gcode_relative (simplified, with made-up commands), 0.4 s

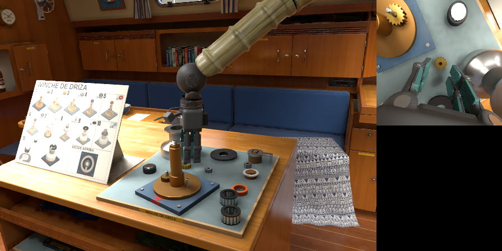R 877 -221 56, 5 4 -100, 63 -78 0, 45. Base. Camera 446 522 435, 48 -82 -32, -87 -49 -5

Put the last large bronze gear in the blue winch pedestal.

G91 G1 X-0.1 Y0.5 Z-3.7
